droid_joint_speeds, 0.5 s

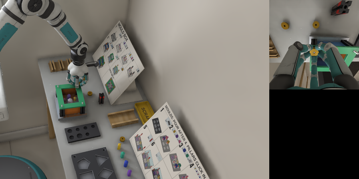R joints -21 41 109 0 30 168, 525 183 104, 0 0 -100, -83 -56 0, 22, tips 0 -20 146, 18 -6 147, 11 15 147, -11 16 146, -18 -5 146. Torso joints 780. Base. Camera 204 -952 1335, 36 60 -72, 92 -36 15

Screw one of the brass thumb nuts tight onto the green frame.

[0.00, 0.00, 0.00, 0.02, 0.01, -1.15, 0.82, 0.000, -0.015, 0.005, 0.018, -0.010, 0.008, 0.013, 0.018, 0.008, -0.010, 0.018, 0.008, -0.020, -0.005, 0.008, 0.000, 0.000, 0.000, 0.000]
